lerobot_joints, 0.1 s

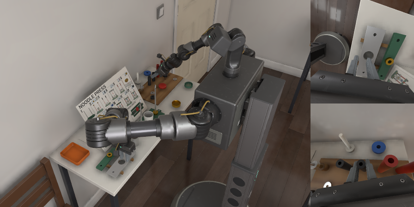R joints 81 51 -118 85 -11 -16 -77, 680 -377 55, 68 18 -71, 25 -97 0, 20. L joints 96 45 -123 121 -63 -10 75, 417 310 71, 0 0 -100, 100 4 0, 24. Torso joints 745. Base. Camera -260 1092 1322, 40 -64 -66, -85 -53 -1
{"right_j1.pos": 80.7, "right_j2.pos": 50.6, "right_j3.pos": -117.7, "right_j4.pos": 84.9, "right_j5.pos": -11.2, "right_j6.pos": -16.4, "right_j7.pos": -77.2, "right_grip.pos": 18, "left_j1.pos": 96.1, "left_j2.pos": 44.9, "left_j3.pos": -122.8, "left_j4.pos": 121.1, "left_j5.pos": -63.0, "left_j6.pos": -10.4, "left_j7.pos": 74.5, "left_grip.pos": 22, "t1.pos": 745.2, "forward.pos": 0.0, "left.pos": 0.0, "turn_left.pos": 0.0}

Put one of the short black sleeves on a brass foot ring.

{"right_j1.pos": 82.0, "right_j2.pos": 51.2, "right_j3.pos": -117.4, "right_j4.pos": 86.3, "right_j5.pos": -12.6, "right_j6.pos": -16.9, "right_j7.pos": -76.8, "right_grip.pos": 8, "left_j1.pos": 96.1, "left_j2.pos": 44.9, "left_j3.pos": -122.8, "left_j4.pos": 121.2, "left_j5.pos": -63.0, "left_j6.pos": -10.4, "left_j7.pos": 74.6, "left_grip.pos": 22, "t1.pos": 745.3, "forward.pos": 0.0, "left.pos": 0.0, "turn_left.pos": 0.0}
